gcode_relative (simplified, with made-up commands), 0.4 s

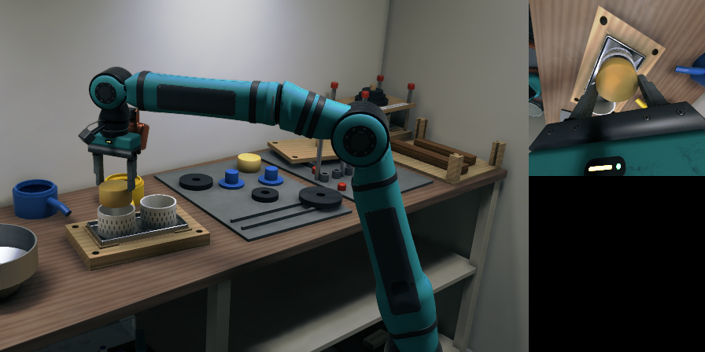R 456 627 164, 0 0 -100, 66 75 0, 71. Base. Camera -971 903 749, 85 -39 -36, -40 -92 6

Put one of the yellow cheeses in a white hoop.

G91 G1 X0.5 Y-1.2 Z-31.1 A0.0 B0.0 C0.0 S70.1
